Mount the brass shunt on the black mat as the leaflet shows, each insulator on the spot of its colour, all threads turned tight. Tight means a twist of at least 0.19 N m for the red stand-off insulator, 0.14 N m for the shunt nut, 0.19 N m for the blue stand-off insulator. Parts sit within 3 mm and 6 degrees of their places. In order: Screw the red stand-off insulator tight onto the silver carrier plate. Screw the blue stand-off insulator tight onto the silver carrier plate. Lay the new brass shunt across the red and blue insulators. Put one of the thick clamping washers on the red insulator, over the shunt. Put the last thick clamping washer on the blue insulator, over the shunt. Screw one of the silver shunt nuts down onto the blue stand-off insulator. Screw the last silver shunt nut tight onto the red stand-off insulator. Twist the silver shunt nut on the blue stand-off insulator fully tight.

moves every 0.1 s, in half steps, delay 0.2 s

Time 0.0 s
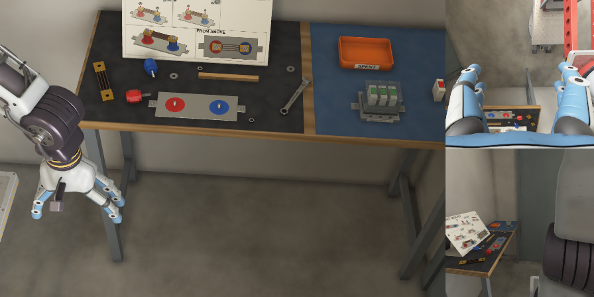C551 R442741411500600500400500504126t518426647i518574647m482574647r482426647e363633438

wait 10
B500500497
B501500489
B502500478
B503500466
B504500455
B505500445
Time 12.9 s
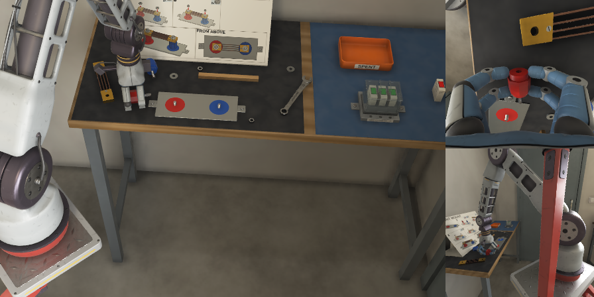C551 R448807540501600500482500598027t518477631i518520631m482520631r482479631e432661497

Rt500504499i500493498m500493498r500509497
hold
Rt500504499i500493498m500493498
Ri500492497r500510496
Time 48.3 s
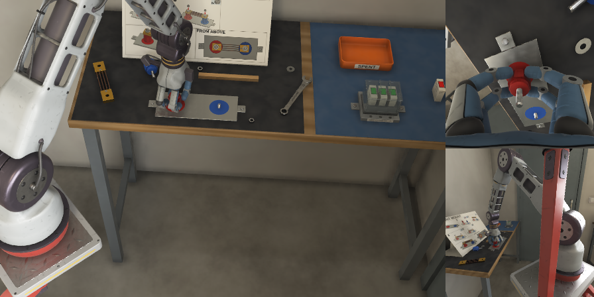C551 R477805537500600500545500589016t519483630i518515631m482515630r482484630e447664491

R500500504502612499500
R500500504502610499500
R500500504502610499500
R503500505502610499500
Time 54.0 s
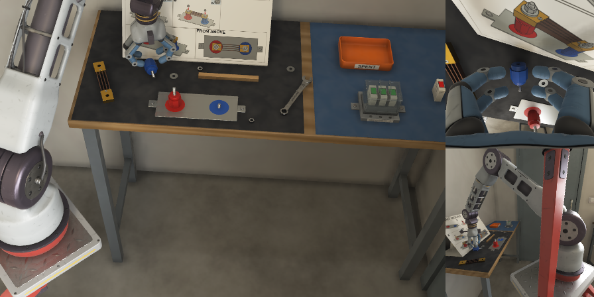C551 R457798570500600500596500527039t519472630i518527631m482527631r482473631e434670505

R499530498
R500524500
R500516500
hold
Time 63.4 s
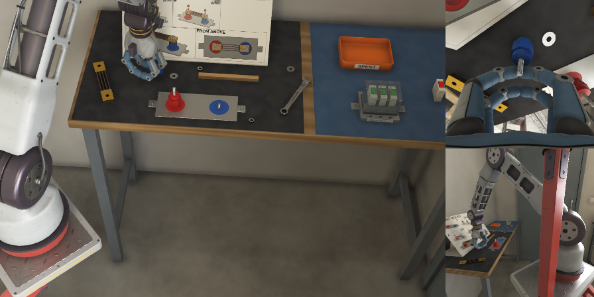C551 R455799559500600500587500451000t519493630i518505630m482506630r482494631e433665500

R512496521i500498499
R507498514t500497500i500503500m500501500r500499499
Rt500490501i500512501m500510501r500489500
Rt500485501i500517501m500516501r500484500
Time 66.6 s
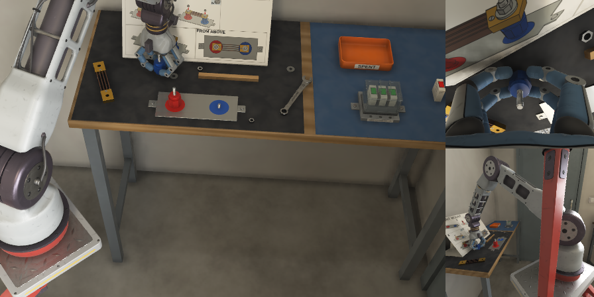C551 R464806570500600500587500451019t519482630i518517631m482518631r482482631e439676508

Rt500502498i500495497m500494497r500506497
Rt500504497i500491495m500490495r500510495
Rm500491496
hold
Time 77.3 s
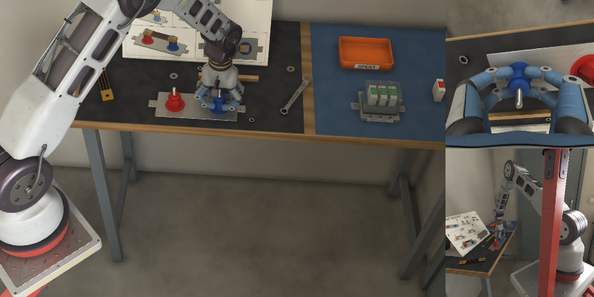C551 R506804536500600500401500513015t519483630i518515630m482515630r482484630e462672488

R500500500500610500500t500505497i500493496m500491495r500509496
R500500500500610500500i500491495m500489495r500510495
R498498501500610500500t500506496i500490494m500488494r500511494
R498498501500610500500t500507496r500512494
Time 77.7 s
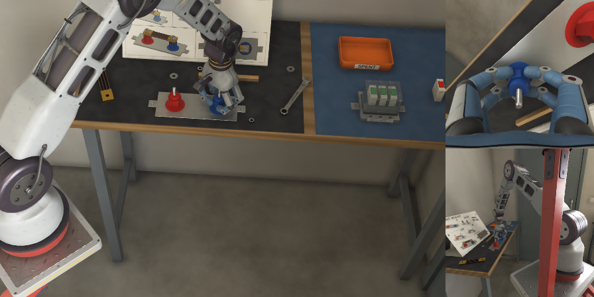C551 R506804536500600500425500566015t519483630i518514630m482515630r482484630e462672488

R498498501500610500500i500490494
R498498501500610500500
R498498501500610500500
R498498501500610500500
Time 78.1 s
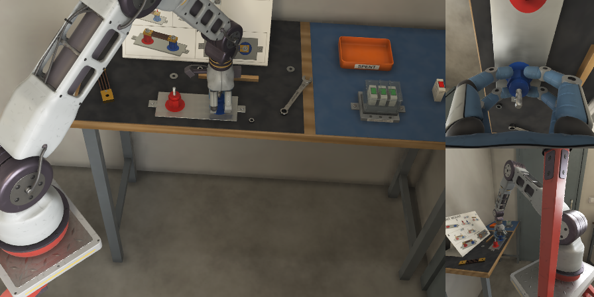C551 R506804536500600500503500600015t519483630i518514630m482515630r482484630e462672489

R498498501500610500500
R498498501500610500500
R499498503500610500500
R499498503500610500500
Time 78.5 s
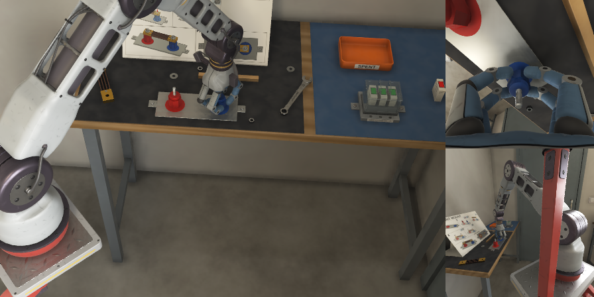C551 R507804536500600500572500569014t519483630i518514630m482515630r482484630e463672488

R499498503499612498500
R499498503501612497500
R499498503502610499500
R499498503502610499500
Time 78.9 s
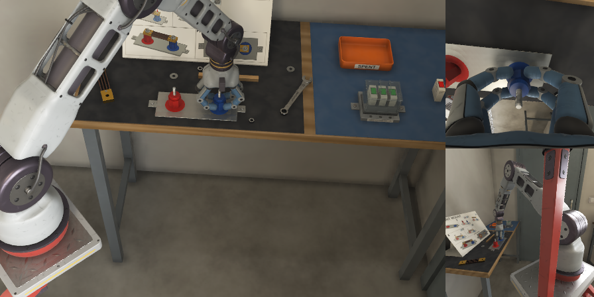C551 R507804536499600500600501508014t519484630i518514630m482515630r482485630e463672489

R499498503500610500500
R499498503500610500500
R499498503500610500500
R499498503502610499500
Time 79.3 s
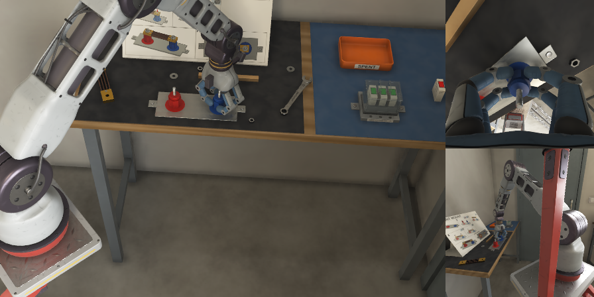C551 R506804536500600500569500428014t519484630i518514630m482515631r482485630e463672488

R499498503502610499500
R501498502500610500500t499505497m500487493
R501498502500604500500t500504498i500492496m500490495r500509496
R501498502499568498500t500502500i500497499m500496499r500503499
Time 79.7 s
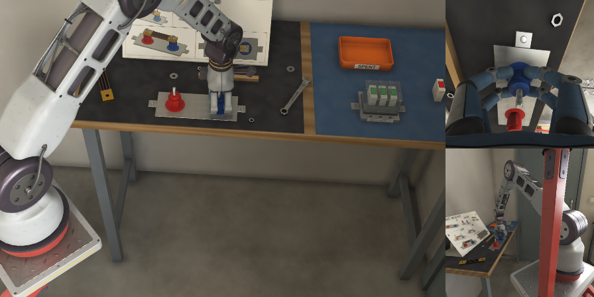C551 R506804536500600500508500400014t519484630i518514630m482515631r482485630e463672488

R501498502499530498500t501500500i500501500m500500501r500499500
Rt500499500m500501500
R501500502500502500500r500499500
Rt500498499i500501499m500501499
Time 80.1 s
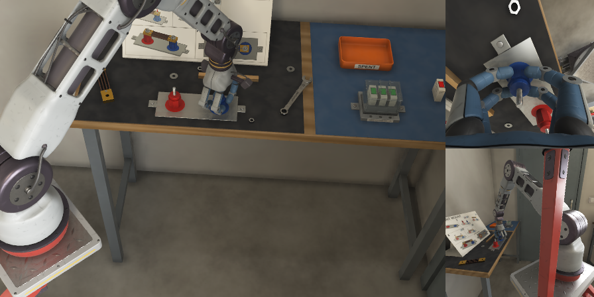C551 R506804536500600500450500413015t519484630i518515631m482516631r482484631e462672489

R500500500500494500500t500496499i500503499m500503499r500497499
R500500500500458500500t500495500i500506499m500506499r500493499
R500500500500418500500i500507500m500506500
R501500502500394500500i500504500m500503500r500497500
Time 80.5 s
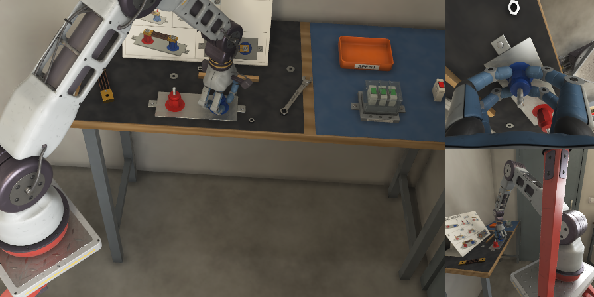C551 R506804536500600500450500413020t519481630i518517631m482518631r482483631e462672489

R500500500500390500500
R500500500500390500500i500499500
R500500500500390500500
R500500500500390500500
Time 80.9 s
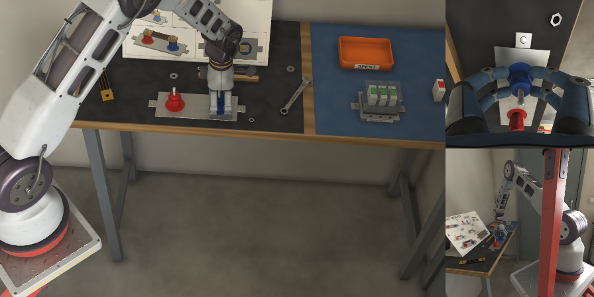C551 R507804536500600500514500401029t519477630i518523630m482523630r482478630e462672489

R498500501500390500500
R498500501498390501500
R501500502498390501500
R500500500500388500500
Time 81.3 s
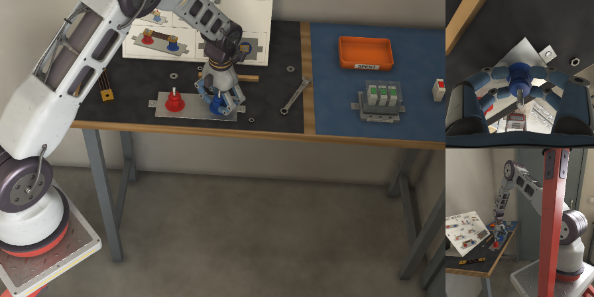C551 R506804536500600500580500440028t519477630i518522630m482523630r482478630e462672488

R500500500501388502500
R498500501500390500500
R500502500500390500500
R497500499500390500500
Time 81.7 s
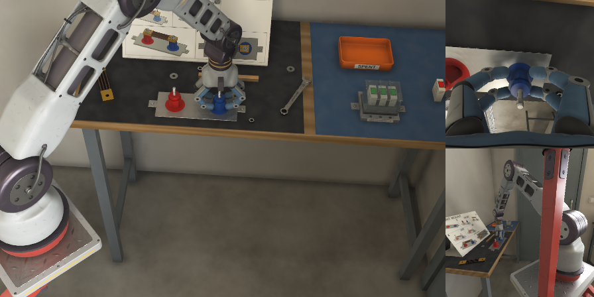C551 R506804536500600500599500515028t519477630i518522630m482523630r482478630e462672489

R500500500498390501500
R500500500498390501500
R500500500500390500500
R499500498500390500500
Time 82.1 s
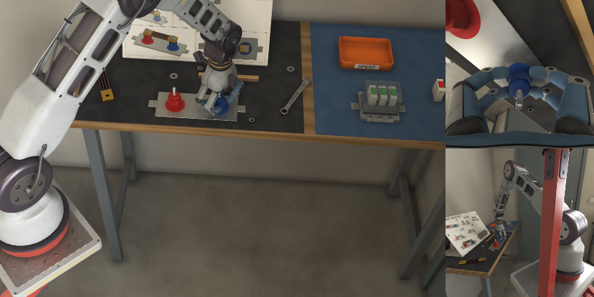C551 R506804536500600500560500580028t519477630i518522630m482523630r482478630e462672489

R500500500500390500500
R500500500500390500500
R500500500500390500500
R499500498498390501500
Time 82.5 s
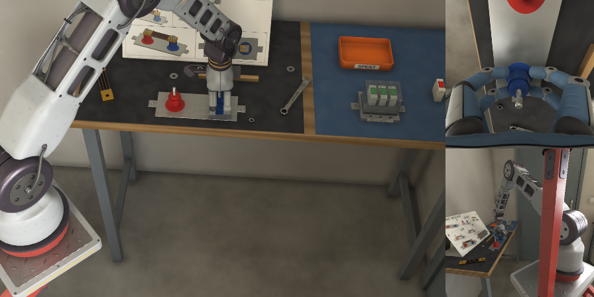C551 R506804536500600500485500599028t519477630i518522630m482523630r482478630e462672489

R500500500498390501500t499502500i500499500m500499500r500501500
R500500500500388500500t499505500i500496500m500495500r500504500
R500500500500396500500i500496500
R502500499500432500500i500496500m500495500r500504500
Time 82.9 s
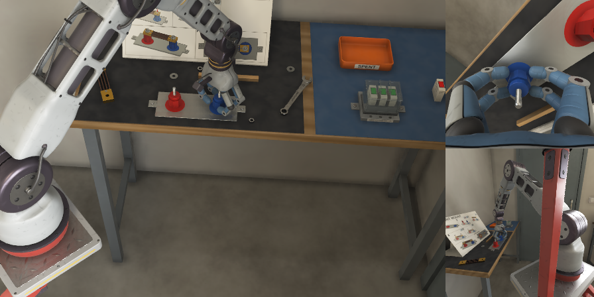C551 R506804536500600500420500560028t519478630i518522630m482522630r482478630e462672489

R500500500500472500500t500498500i500496500m500495500r500504500
R500500500500494500500i500496500r500504500
Rt501500500i500498499m500498499r500502499
Rt500504498i500496497m500496497r500505497
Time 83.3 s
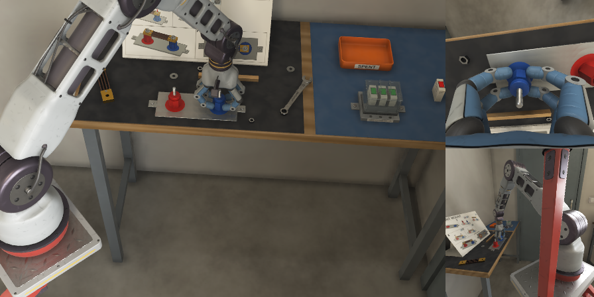C551 R506804536500600500401500513020t518481630i518517630m482517630r482482630e462672488

Rt500506497i500492495m500493495r500508495
R500500500500506500500t500504498i500493496m500493496r500507496
R500498500500542500500
R500498500500584500500
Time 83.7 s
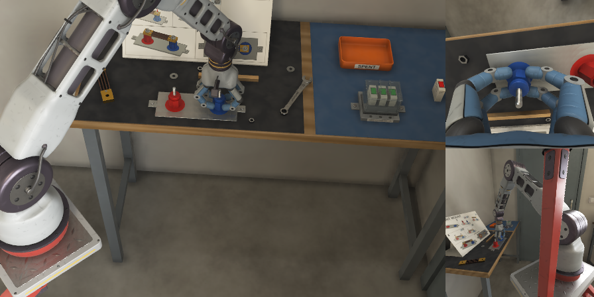C551 R506804536500600500401500513018t518482629i518516630m482515630r482483630e462672489

R500500500500606500500
R500500500500610500500t500504498i500492496r500508496
R498498501500610500500i500491496m500492496r500509496
R498498501500610500500t500505498i500490495m500491495r500511495
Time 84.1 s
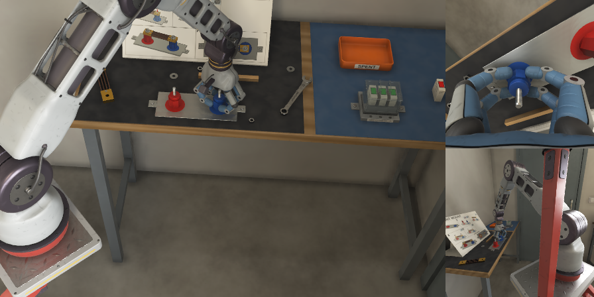C551 R506804536500600500418500558018t519482629i518516630m482515630r482483630e462672489

R498500501500610500500t500506497i500489494m500490494r500511494
R498500501500610500500
R498500501500610500500
R498500501502612499500
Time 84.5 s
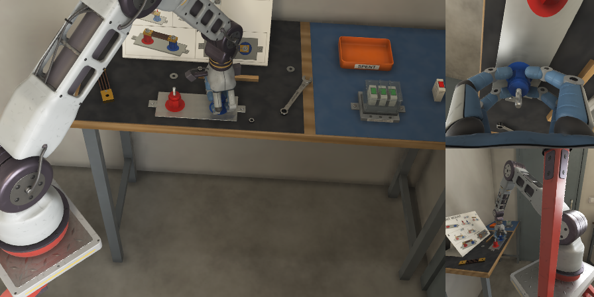C551 R506804536500600500483500599017t519482629i518516630m482515630r482483630e463672489

R498500501502612499500
R498500501500610500500
R498498501500610500500
R496498502500610500500
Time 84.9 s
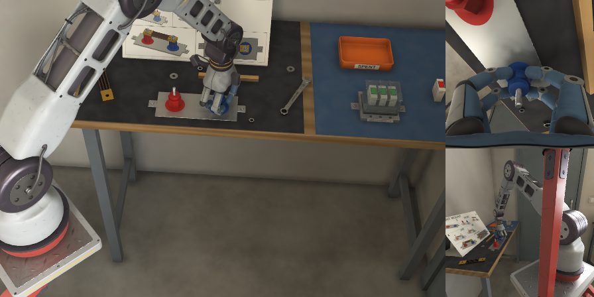C551 R507805536500600500558500582017t519482629i518516630m482515630r482483630e463672488

R497498504500610500500
R497498504500610500500
R499500503499610498500
R499500503499610498500
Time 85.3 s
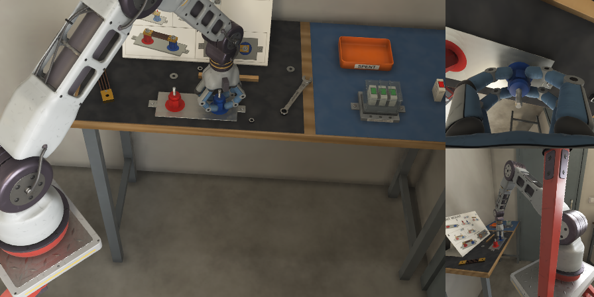C551 R507805536499600500599501517017t519483629i518516630m482515630r482483630e463672488

R499498503500612500500
R500498504500612500500
R500500504500610500500
R500500504501610497500
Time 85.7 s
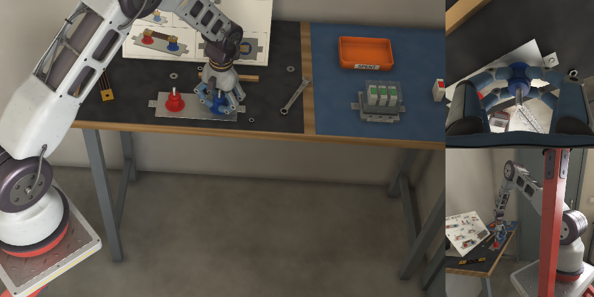C551 R506805536500600500582500442017t519483629i518516630m482515630r482483630e463672488

R500498504501610497500
R500498504500610500500
R502498504500610500500
R501498502500604500500t500504498i500492496m500492496r500508496
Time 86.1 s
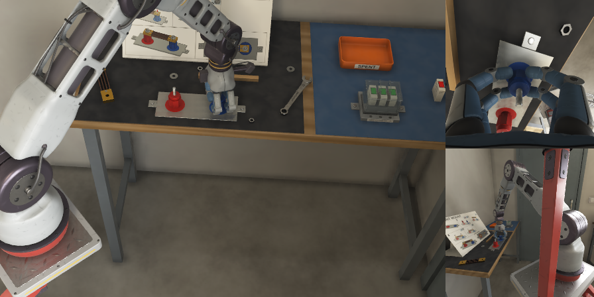C551 R506805536500600500517500401017t519483629i518516630m482515630r482483630e462672488

R501498502502568499500t500501500i500497499m500497499r500503499
R501498502500528500500t500499500i500501500m500501500r500499500
R501500502500506500500
R501500502500502500500t500499500i500501500m500501500
